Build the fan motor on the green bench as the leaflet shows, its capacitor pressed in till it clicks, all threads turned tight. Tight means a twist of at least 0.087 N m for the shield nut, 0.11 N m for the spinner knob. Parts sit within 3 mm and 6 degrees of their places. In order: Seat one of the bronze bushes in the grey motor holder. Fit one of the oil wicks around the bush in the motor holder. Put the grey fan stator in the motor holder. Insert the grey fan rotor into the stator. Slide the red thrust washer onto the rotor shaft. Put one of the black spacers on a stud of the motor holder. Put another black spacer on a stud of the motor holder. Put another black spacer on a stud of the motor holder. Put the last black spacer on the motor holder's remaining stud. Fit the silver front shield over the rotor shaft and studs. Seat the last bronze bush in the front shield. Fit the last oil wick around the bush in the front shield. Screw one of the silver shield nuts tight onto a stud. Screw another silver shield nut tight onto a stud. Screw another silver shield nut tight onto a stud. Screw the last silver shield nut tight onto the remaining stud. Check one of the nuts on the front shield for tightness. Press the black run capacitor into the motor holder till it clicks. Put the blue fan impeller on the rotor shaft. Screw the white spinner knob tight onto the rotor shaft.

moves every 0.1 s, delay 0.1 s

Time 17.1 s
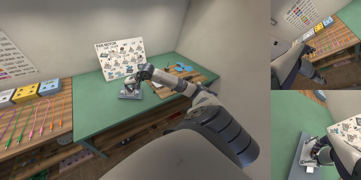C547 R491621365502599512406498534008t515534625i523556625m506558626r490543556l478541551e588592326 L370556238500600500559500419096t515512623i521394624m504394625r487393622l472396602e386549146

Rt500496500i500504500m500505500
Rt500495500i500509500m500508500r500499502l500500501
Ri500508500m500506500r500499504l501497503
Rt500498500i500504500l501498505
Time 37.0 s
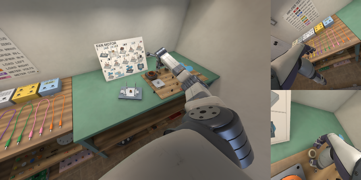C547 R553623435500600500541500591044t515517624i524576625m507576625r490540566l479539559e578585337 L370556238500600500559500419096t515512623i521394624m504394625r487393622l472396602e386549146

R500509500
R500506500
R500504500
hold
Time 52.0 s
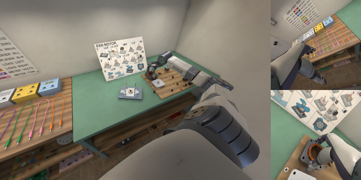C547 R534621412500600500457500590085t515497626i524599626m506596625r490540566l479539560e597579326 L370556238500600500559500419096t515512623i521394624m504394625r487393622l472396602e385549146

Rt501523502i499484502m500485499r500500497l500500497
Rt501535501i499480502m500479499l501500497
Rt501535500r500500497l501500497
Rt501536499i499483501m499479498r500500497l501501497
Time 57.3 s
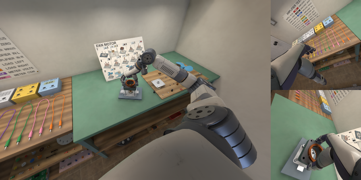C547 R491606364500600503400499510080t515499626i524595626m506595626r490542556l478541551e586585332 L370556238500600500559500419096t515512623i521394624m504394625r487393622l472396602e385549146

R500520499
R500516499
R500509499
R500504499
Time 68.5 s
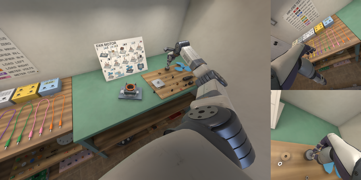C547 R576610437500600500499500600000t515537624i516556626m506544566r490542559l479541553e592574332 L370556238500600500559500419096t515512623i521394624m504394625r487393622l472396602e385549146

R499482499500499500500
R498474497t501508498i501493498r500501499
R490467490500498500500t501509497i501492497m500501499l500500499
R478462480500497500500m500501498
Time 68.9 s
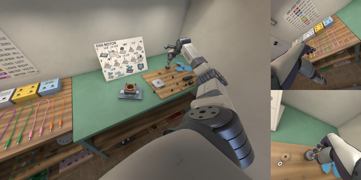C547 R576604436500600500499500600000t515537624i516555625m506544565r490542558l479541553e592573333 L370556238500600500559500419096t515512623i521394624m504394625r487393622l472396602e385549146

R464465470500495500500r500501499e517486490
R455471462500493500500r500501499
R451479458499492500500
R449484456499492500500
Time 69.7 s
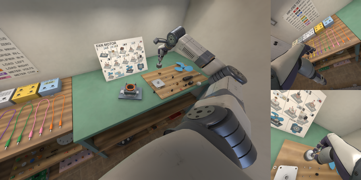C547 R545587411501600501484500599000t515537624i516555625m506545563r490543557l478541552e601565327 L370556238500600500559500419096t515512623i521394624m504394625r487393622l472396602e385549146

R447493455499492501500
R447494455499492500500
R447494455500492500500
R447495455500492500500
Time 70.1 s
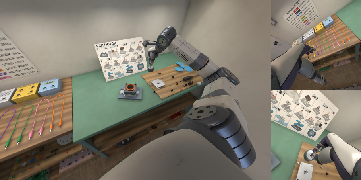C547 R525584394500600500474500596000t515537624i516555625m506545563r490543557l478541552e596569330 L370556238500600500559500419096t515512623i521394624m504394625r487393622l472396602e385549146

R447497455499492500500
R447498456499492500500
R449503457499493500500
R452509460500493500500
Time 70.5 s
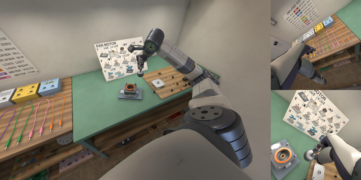C547 R505583377500600500464500593000t515537624i516555625m506545563r490543557l478541552e584576337 L370556238500600500559500419096t515512623i521394624m504394625r487393622l472396602e385549146

R464516469500494500500
R480522483
R494524495
R500521499
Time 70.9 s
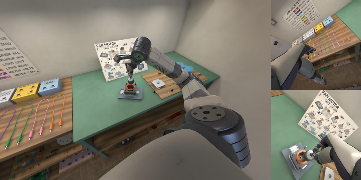C547 R491588365500600501457499590000t515537624i516555625m506545563r490543557l478541552e574582340 L370556238500600500559500419096t515512623i521394624m504394625r487393622l472396602e386549146

R501515500
R500508500
R500504500
hold
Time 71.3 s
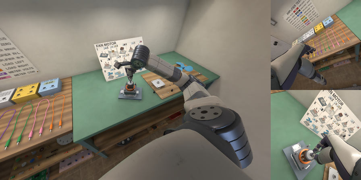C547 R491595365500600500457500590000t515537624i516555625m506545563r490543557l478541552e575585338 L370556238500600500559500419096t515512623i521394624m504394625r487393622l472396602e385549146

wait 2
R500499500
hold
R500500500499500502500
R501503499499500505500
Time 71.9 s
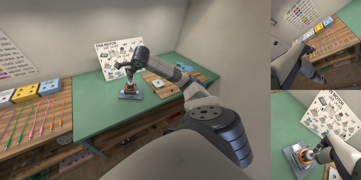C547 R491595365500600500457500590000t515537624i516555625m506545563r490543557l478541552e576585338 L370556238500600500559500419096t515512623i521394624m504394625r487393622l472396602e386549146

R501506499499500506500
R501510499e513500494
R500510500
R500508500
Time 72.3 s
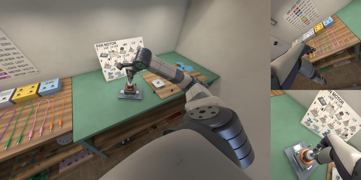C547 R491597365494600499457498590000t515537624i516555625m506545563r490543557l478541552e579585336 L370556238500600500559500419096t515512623i521394624m504394625r487393622l472396602e385549146

R500504500
hold
hold
hold
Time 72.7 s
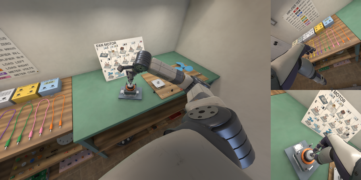C547 R491600365494600499457498590000t515537624i516555625m506545563r490543557l478541552e581585335 L370556238500600500559500419096t515512623i521394624m504394625r487393622l472396602e385549146

hold
R499499500
hold
R499500500
R500502500
R500503500
R500503500
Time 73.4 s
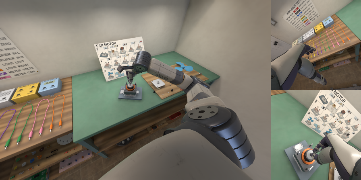C547 R491600365494600499457498590000t515537624i516555625m506545563r490543557l478541552e580586335 L370556238500600500559500419096t515512623i521394624m504394625r487393622l472396602e386549146

hold
hold
hold
R501501500
R501503500
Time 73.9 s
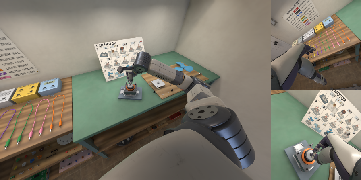C547 R491601365494600499457498590000t515537624i516555625m506545563r490543557l478541552e581586335 L370556238500600500559500419096t515512623i521394624m504394625r487393622l472396602e385549146

R501504500
R500504500
R500503500
R500503500
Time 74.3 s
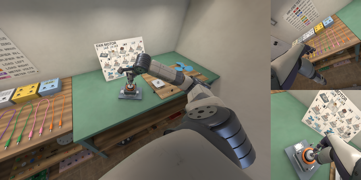C547 R491603365494600499457498590000t515537624i516555625m506545563r490543557l478541552e581586334 L370556238500600500559500419096t515512623i521394624m504394625r487393622l472396602e385549146

R500503499
R500505499t500508498m500500499r500500499l500501499
R500506500
R500506500
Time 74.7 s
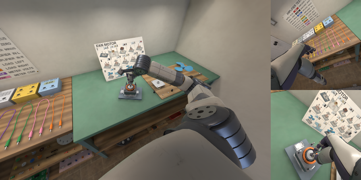C547 R491605365494600499457498590000t515537624i516555625m506545563r490543556l478542551e582587334 L370556238500600500559500419096t515512623i521394624m504394625r487393622l472396602e385549146

R500504500
hold
R500500500
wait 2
Rt501504499i501496499
R500500500t501500500i500501500
Rt500498500i500502500
Rt500496500i499504500
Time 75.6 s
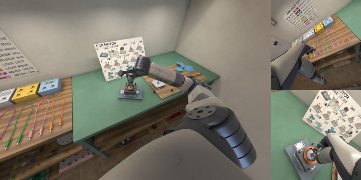C547 R491606365494600499457498590000t514537625i516556625m506545563r490543556l478542551e582587333 L370556238500600500559500419096t515512623i521394624m504394625r487393622l472396602e385549146

Rt500495500i499504500
hold
hold
hold
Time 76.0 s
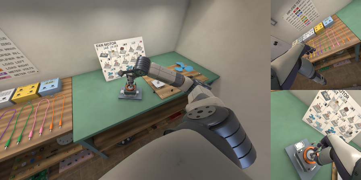C547 R491606365494600499457498590006t514532625i516560625m506545563r490543556l478542551e582587333 L370556238500600500559500419096t515512623i521394624m504394625r487393622l472396602e385549146

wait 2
R500499500
R500497500
R500493500
R500488500
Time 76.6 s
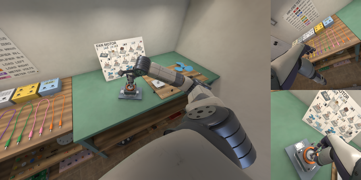C547 R491606365494600499457498590007t514531625i516560625m506545563r490543556l478542551e582587333 L370556238500600500559500419096t515512623i521394624m504394625r487393622l472396602e385549146

R500482500i500501500m500500502r500499502l500499501
R500476500m500499507r500498506l501497503
R500475500i500502500m500499505r500499504l501498504
R500478500m500499507r500497505l501498506
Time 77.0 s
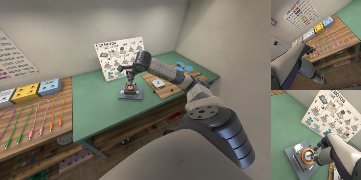C547 R491598365494600499457498590007t514531625i516561625m506544566r490541559l478540553e580586335 L370556238500600500559500419096t515512623i521394624m504394625r487393622l472396602e385549146

R500485500m500500505r500498504
R500491500m500500505l500500504
R500495500r500500502l500500502
Rm500500502r500500502l500500502
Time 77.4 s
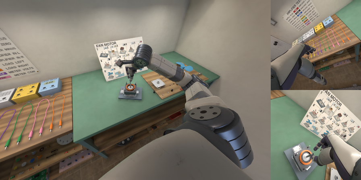C547 R491593365494600499457498590007t514531625i516562625m507544573r490539564l478539558e578584337 L370556238500600500559500419096t515512623i521394624m504394625r487393622l472396602e385549146

hold
Rr500501501
Rr500501501
hold
Rt500496501i499506502
Rt500483502i498520502
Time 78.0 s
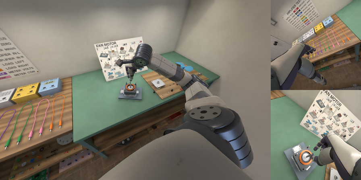C547 R491593365494600499457498590007t514531625i516562625m507544574r490540566l478539560e578584337 L370556238500600500559500419096t515512623i521394624m504394625r487393622l472396602e385549146

Rt500468501i499534500
Rt501464499i500536497
Rt501472496i501525496
hold
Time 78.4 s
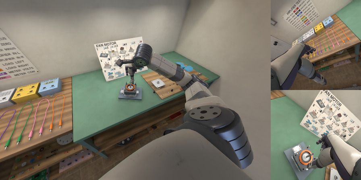C547 R491593365494600499457498590058t515498626i514599625m507544574r490540566l478539560e578584337 L370556238500600500559500419096t515512623i521394624m504394625r487393622l472396602e385549146

hold
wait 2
Rt500501501i500499501
R501496500t500516501i500488502
R504493500t500517498
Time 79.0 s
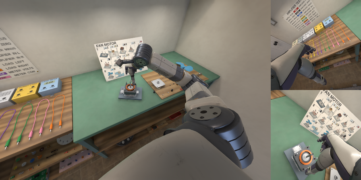C547 R491593365494600499457498590071t515488623i515605624m507544574r490540566l478539560e578584337 L370556238500600500559500419096t515512623i521394624m504394625r487393622l472396602e385549146

R512491501i500485496
R521492502t500509492i500488491
R535494504500499500500t501511485i501487484
R545498504t501511486i501489486
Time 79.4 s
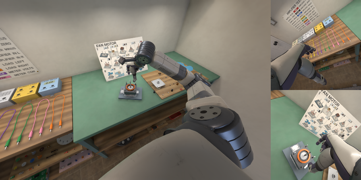C547 R495590365494600499457498590044t515506620i515587621m507544574r490540566l478539560e582581336 L370556238500600500559500419096t515512623i521394624m504394625r487393622l472396602e386549146

R544500503500499499500t500512490i501490491
R535502502t500510496i501490497
R527502502500499499500t500504499i501497499e538444475
R524503503501499499500t501508498i501492497m500500498r500500498l501500498e535417472
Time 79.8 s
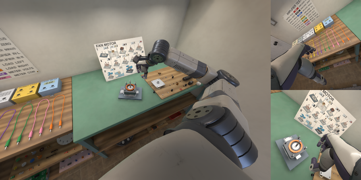C547 R510590367495600499456498590023t516521607i516573608m507544574r490540566l478539560e600569327 L370556238500600500559500419096t515512623i521394624m504394625r487393622l472396602e385549146

R525502503t501500500i500498500m499500500r499500500l501500500e528408468
R535504503500499500500r500500501e520407459
R547505504t500498500i500500501m500500501r500500501l500500501
R558508506500499500500t500506498i501492497m500500499r500500498l500500499
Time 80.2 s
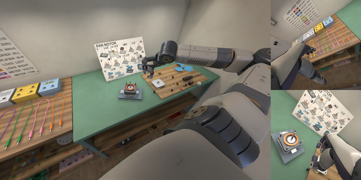C547 R520591367497600500454499589017t517524606i517568607m506544574r490540566l479539559e611538315 L370556238500600500559500419096t515512623i521394624m504394625r487393622l472396602e386549146

R565510506t499502500i500498500m501500500r500500499l500500499
R568512506500498499500t500507498i501494498m500500498r500500498l500500498
R569514507t500498501i499505502m500500501r500500501l500500501
R568516507500498499500
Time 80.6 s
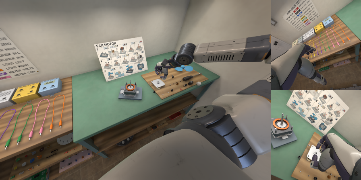C547 R543595369497600500453499588012t517527605i518565606m506544573r490540565l479539558e614518297 L370556238500600500559500419096t515512623i521394624m504394625r487393622l472396602e386549146

R566518506
R566521506501498499500
R564526505
R559532505500498498500
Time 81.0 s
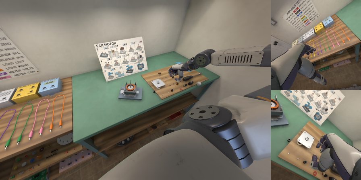C547 R568601372498600500452499587016t517525606i517569608m506544574r490540566l478539560e618519286 L370556238500600500559500419096t515512623i521394624m504394625r487393622l472396602e386549146

R549539504500498498500
R535540503
R522536502
R511528501
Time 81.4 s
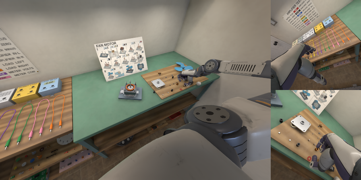C547 R588615373499600500450499586016t517525606i517569608m506544574r490540566l478539560e622530283 L370556238500600500559500419096t515512623i521394624m504394625r487393622l472396602e386549146

R504520500
R501513500
R500508500
R500505500
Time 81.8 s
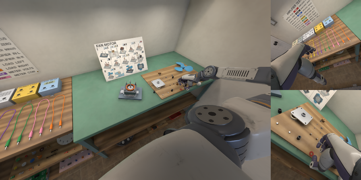C547 R591624373499600500450500586016t517525606i517569608m506544574r490540566l478539560e623534286 L370556238500600500559500419096t515512623i521394624m504394625r487393622l472396602e386549146

R500502500
hold
hold
R499503500
R499507501
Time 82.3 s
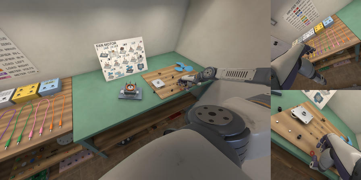C547 R591625374500600500450499586016t517525606i517569608m506544574r490540566l478539560e623534286 L370556238500600500559500419096t515512623i521394624m504394625r487393622l472396602e386549146

R499511501500499499500
R500513501
R500512500
R500510500
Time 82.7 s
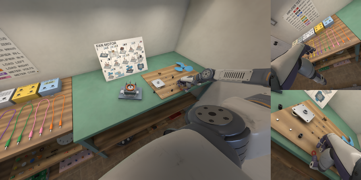C547 R590628374500600500449500586016t517525606i517569608m506544574r490540566l478539560e623536288 L370556238500600500559500419096t515512623i521394624m504394625r487393622l472396602e386549146

R500506500
R500503500
hold
hold
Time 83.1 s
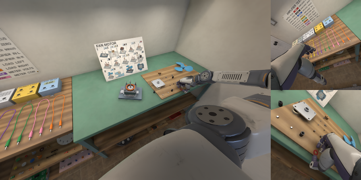C547 R590631374500600501449500586016t517525606i517569608m506544574r490540566l478539560e623537289 L370556238500600500559500419096t515512623i521394624m504394625r487393622l472396602e386549146

hold
Rt500505500i500495500
hold
Ri501495500
Ri501495500
Ri500495500
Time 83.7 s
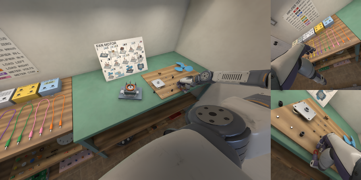C547 R590631374500600500449500586010t517530606i518565608m506544574r490540566l478539560e623537289 L370556238500600500559500419096t515512623i521394624m504394625r487393622l472396602e386549146

Rt500501500i500495500
Rt500502500i500495500
Rt500503500i500495500
Rt500500499i500499499
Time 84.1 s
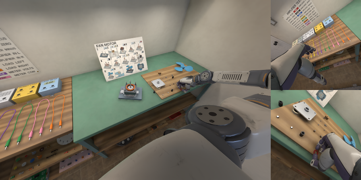C547 R590631374500600500449500586006t517531606i518561608m506544574r490540566l478539560e623537289 L370556238500600500559500419096t515512623i521394624m504394625r487393622l472396602e386549146

Rt501503498i501497498m500500498r500500498l501500498
Rm500500497r500500497
Rt501504499i501496499m500500497l501500497
R500501500m500500497r500500497l501500497
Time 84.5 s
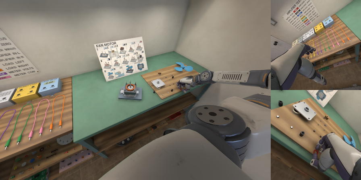C547 R590631374500600500449500586006t518532606i518561608m506544572r490540564l479539558e623537289 L370556238500600500559500419096t515512623i521394624m504394625r487393622l472396602e386549146

Rm500500497r500500497
Rm500500497l500500498
Rt500503498m500500497r500500497l500500498
hold
R500499500m500500497r500501498l500501498
